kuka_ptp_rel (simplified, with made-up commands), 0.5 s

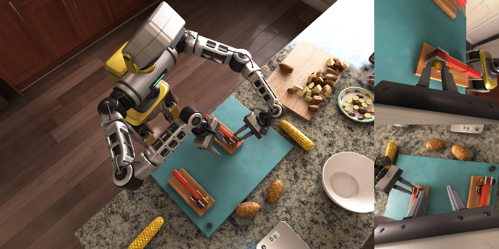R joints 99 38 -75 113 -103 91 64, 472 -96 239, 51 14 -85, 18 -98 -5, 48. L joints 78 22 -83 53 -50 91 -62, 493 58 71, -44 -63 -64, -88 18 44, 23. Torso joints 445. Base. Camera 615 -450 1191, -28 34 -90, 82 57 -4

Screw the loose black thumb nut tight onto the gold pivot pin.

R: PTP_REL {A1 -8.56, A2 20.92, A3 5.70, A4 -6.02, A5 8.11, A6 -13.21, A7 -38.44}
L: GRIP(0.3)
